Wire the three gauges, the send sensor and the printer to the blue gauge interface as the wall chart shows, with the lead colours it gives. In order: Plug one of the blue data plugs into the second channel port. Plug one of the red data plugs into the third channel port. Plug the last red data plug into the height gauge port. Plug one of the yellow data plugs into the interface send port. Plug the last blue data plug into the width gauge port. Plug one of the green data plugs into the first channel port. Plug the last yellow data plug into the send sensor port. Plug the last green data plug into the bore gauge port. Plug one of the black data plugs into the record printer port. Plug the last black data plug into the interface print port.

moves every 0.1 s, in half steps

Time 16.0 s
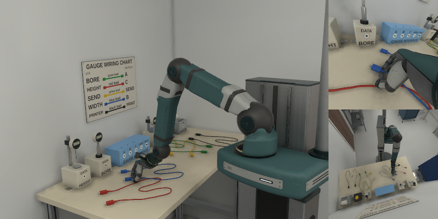C513 R460660589451587488475500597010t518529606i518565608m506544574e516532551

hold
hold
Ri501495500
Ri501495500
Rt500502500i501495500
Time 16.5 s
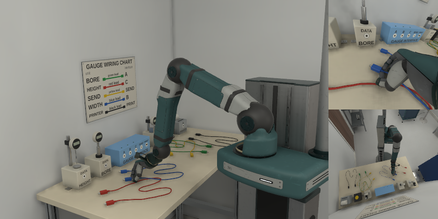C513 R460660589451587488475500597003t518533607i519558608m506543574e516532551

Rt500502498i501496498
Rt501512494i502488493m500500497
Rt502521488i504481487
Rt502523486i504479485m500500497
Ri505479485m500500497
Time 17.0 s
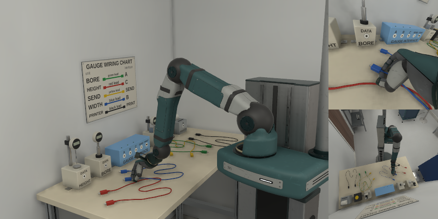C513 R460659589451586488475500597003t518533607i518557608m506544571e516532551

R500494498t502523485m500500497
R500482498m500500497
R500464500t502522486i505480485m500500497
R500452500t501518489i504483488m500500497
R500452500t501514492i503486492m500500497
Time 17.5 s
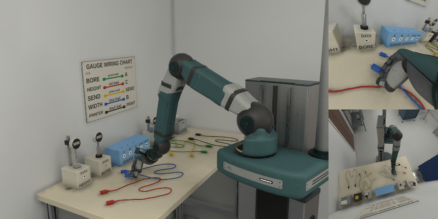C513 R461653589451587488475500597002t519533607i518558609m506544567e518526549

R500458500t500511493i502488493m500500497
R498474500m500500497
Rm500501498
hold
hold
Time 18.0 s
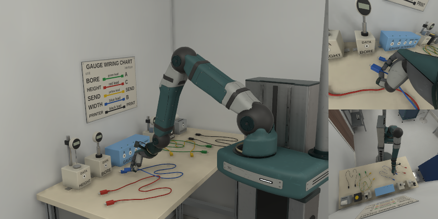C513 R460648589452587488475500597003t518533607i518557609m506544563e520522547

R500514500
R500528500
R500542500
R500548500
R500542500
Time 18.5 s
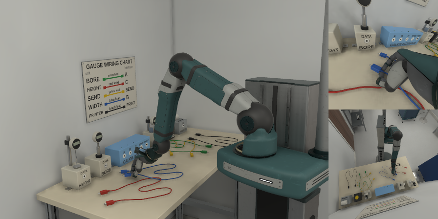C513 R460655589452587487475500597003t518533607i518557609m506545563e517528549

R500530500t500509496i502491495
R502516500t500503499i501497499
Rt500499500i500501500
Rt500497500i499503500
Rt500494500i499506500
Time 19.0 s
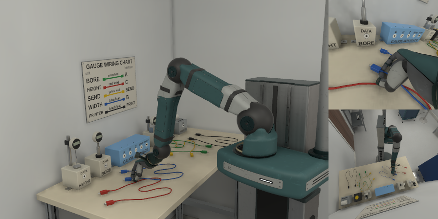C513 R461659589451587488475500597004t518532607i518558609m506545563e516532551

Rt499492501i498513499m500499505
Rt499495500i498513498m500498507
Rt499497499i499510498m500499509
R498498500t499499499i500502500
R498488500i500497500m500501504
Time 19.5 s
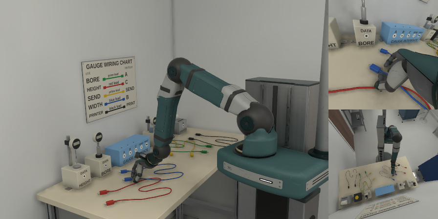C513 R461659589452587487475500597018t517525606i517572607m506543572e516532551

R502474500i500496501
R511462499
R519460497500502500500t500501500m500500501
R522468493500502500500i500499500
R522480495500502500500
